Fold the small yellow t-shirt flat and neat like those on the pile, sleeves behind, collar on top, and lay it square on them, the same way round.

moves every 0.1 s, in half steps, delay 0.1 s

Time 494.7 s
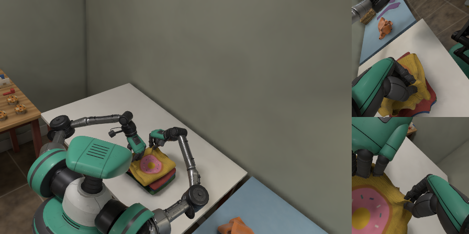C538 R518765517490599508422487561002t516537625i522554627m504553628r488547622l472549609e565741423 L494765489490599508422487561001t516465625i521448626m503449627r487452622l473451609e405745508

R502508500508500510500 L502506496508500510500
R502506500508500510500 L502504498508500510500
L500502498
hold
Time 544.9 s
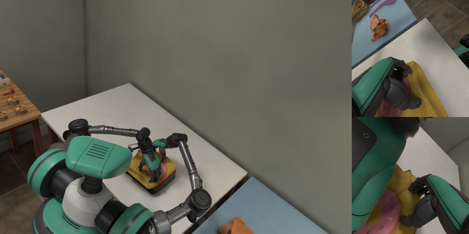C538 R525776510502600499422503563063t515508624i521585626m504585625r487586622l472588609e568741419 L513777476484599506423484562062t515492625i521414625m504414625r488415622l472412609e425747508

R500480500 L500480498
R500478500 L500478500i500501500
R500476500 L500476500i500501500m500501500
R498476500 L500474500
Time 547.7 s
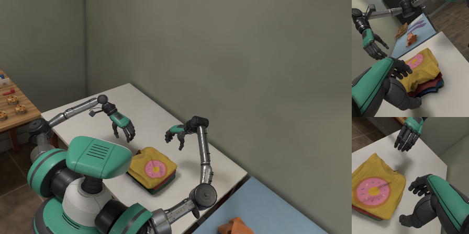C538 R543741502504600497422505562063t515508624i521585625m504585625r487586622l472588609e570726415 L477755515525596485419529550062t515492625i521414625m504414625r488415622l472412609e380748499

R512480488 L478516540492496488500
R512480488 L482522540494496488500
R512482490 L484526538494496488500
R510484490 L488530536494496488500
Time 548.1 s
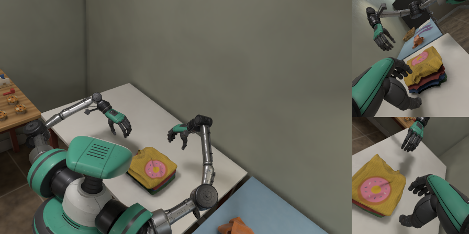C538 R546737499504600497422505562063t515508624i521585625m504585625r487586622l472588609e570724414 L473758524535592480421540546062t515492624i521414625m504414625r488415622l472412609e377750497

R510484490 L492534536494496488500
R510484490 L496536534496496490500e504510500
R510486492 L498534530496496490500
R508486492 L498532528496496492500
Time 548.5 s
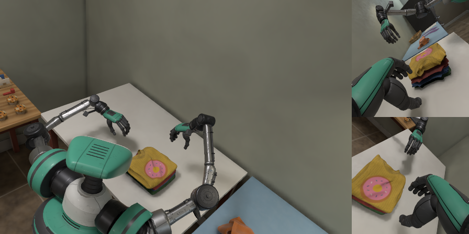C538 R548734497504600497421505562063t515508624i521585625m504585625r487586622l472588609e570723413 L471765532543587477423549541062t515492624i521414625m504414625r488415622l472412609e378753497

R506488492 L498530526496498492500
R506490492 L500526522496498492500
R504494496500498500500 L500516512
hold
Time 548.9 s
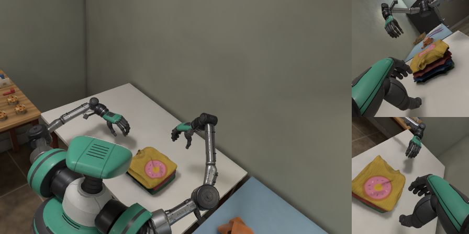C538 R550731496504600497421505562063t515508624i521585625m504585625r487586622l472588609e571722412 L472772537549583475426556538062t515492624i521414625m504414625r488415622l472412609e380756498

hold
hold
R504500492t500496500i500505500m500505500r500505500l500504499 L498492498502500502500t500506500i500494500m500494500r500493500l500495499
R508500486500502500500t500490500i500511500m500511500r500511500l500508497 L494486500t500512500i500489500m500489500r500488500l500491497
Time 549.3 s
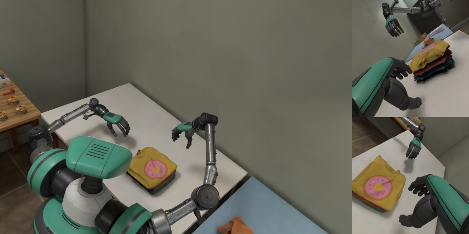C538 R550731495504600497421505561063t515508624i521585625m504585625r487586622l472588609e571722412 L472772538550583475426556537063t515492625i521414625m504414625r488414622l472412609e380756498

R512500480500502502500t500485500i500515500m500515500r500513500l500512495 L490482498502500504500t500516500i500485500m500484500r500486499l500489495
R514498478502502502500t501484499i500514499m500516500r500513500l500511495 L488480498502500506500t500515498i500489499m500485500r500488499l500489495
R516498476502502502500r500509500 L488476498502500506500i500492498r500492500l500494497
R516498474502504502500i500504499r500506499l500504498 L488476498502500504500r500494500
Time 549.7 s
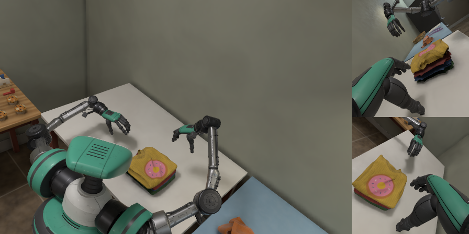C538 R552731491503600498422504562096t515490624i521603625m504604626r487603622l472602603e573723409 L469769538547585476424553538096t515510624i521398626m503396625r487397621l472398603e379755497

R516500472 L488474498502500504500l500498499
R518500472502502504500 L486472498502500506500
R520500470502502504500e514504468 L484472500502500506500
R520500470502502504500e514502464 L484472500504500506500
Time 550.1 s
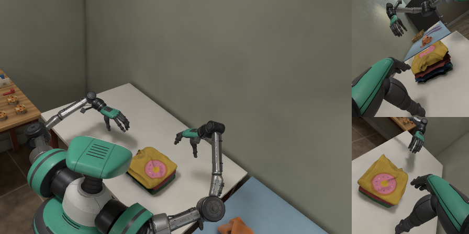C538 R556731485501600500423501564096t515488623i521606624m504606626r487607621l472605602e576725403 L466763538544587478422549539096t515513623i521398626m503394625r487393622l472395602e378752497

R518498468502504502500 L484470498504500506500
R520502468502504502500 L486474496502500508500
R520496470502502502500 L486470500502500506500
R520498472502502504500 L484472500502500506500
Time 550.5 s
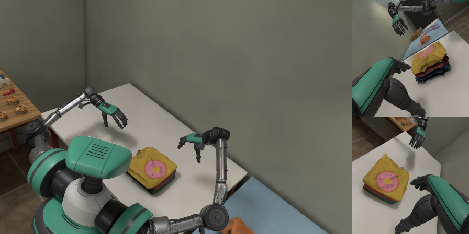C538 R560731479499600502425498566096t515487623i521606624m504606626r487607621l472605602e579726395 L463757538539590480420544540096t515513623i521398626m503394625r487393622l472395602e377749497

R518498472 L484474498502500506500
R516500472500502502500 L486476498502500506500
R514500476500502502500 L488478498504500504500
R514500478502502502500 L490478500502500504500
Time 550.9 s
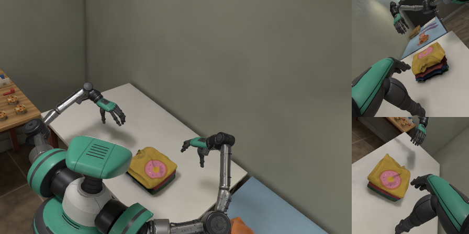C538 R563731473497600502426496567096t515487623i521606624m504606626r487607621l472605602e580728389 L460752538536592482418540541096t515513623i521398625m503394625r487393622l472395602e377747498

R512498480502502502500 L490482498502500504500
R510498484 L492484498502500504500
R506500490
hold
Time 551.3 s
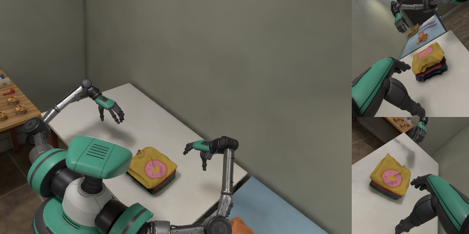C538 R566731469496600504426495568096t515487623i521606624m504606626r487607621l472605602e581729385 L458749538533593483417537542096t515513623i521398625m503394625r487393622l472395602e377746498

hold
hold
hold
hold
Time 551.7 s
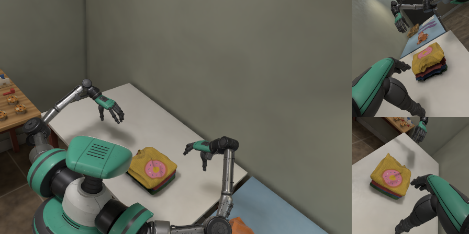C538 R566731469496600503426495568096t515487623i521606624m504606626r487607621l472605602e581729384 L458749538533593483417537542096t515513623i521398625m503394625r487393622l472395602e378746498

hold
hold
hold
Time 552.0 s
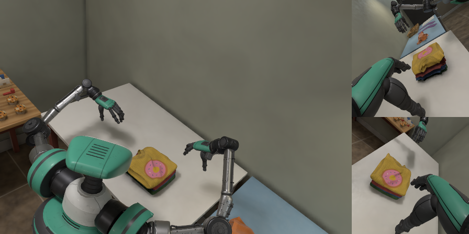C538 R566731469496600503426495568096t515487623i521606624m504606626r487607621l472605602e581729384 L458749538533593483417537542096t515513623i521398625m503394625r487393622l472395602e378746498

hold
hold
hold
hold
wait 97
done
